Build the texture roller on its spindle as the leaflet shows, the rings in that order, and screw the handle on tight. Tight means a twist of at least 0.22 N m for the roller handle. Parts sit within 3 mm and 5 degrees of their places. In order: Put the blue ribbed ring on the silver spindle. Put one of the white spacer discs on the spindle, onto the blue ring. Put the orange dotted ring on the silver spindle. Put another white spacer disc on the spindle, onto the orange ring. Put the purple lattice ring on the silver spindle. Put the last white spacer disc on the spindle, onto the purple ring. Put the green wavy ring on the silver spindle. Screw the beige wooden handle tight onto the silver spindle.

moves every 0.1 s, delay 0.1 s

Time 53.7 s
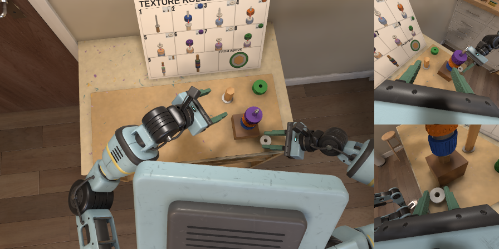C576 R567745298424563515520500598036e662693237 L522706317569557544554500416075e433713250

R499450501
R500449501500501501500e500503495
R499449501500502501500
R499448501500503500500
R499449501500504500500
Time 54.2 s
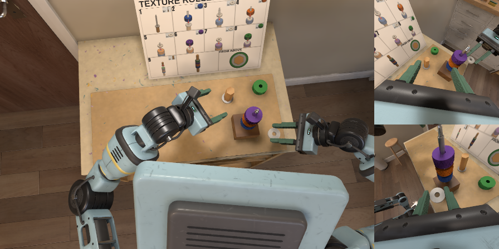C576 R567718299424563518523500597036e662693235 L522706317569557544554500416075e433713250

R499449502500505500500
R495451506500506500500
R486456510500507500500
R475470516500508500500
R465490522500508500500
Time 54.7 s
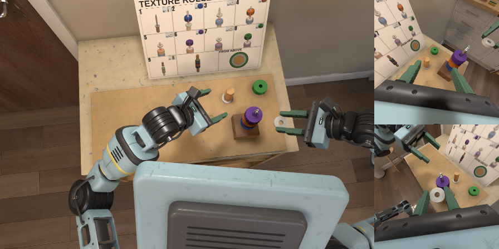C576 R561694303427564526534500594036e659687246 L522706317569557544554500416075e433713250

R464503523500506501500
R471507518501504501500
R483505511501503501500
R493503504
hold
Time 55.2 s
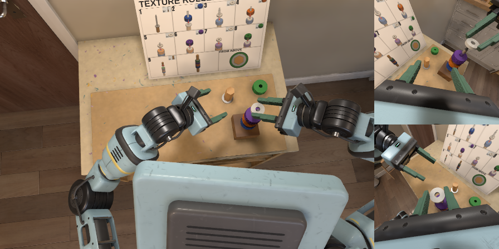C576 R549695311429563532541500591036e653682259 L522706317569557544554500416075e433713250

hold
hold
R501501500
R504502501
R504503501
R503504501
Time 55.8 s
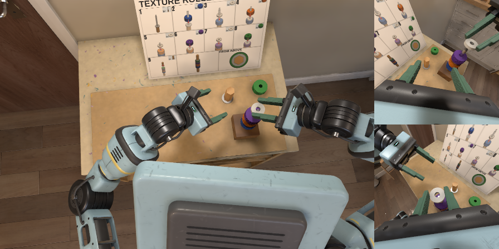C576 R550696311429563532541500591036e653683258 L522706317569557544554500416075e433713250

R501505500
R500505500
R500505500
R500505500
R500505500
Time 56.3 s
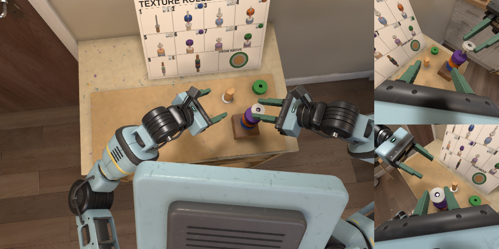C576 R550699311429563532541500591036e654684257 L522706317569557544554500416075e433713250

R500505500
R500505500
R500505500
R500504500
hold
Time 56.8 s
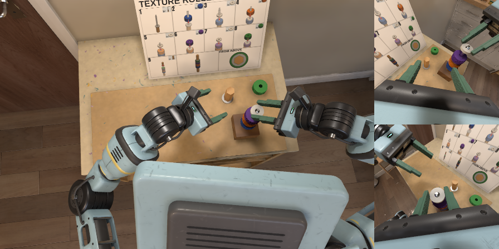C576 R550702311429563532541500591036e654684257 L522706317569557544554500416075e433713250

hold
hold
R500510500
R500520500
R500519499
R500513499
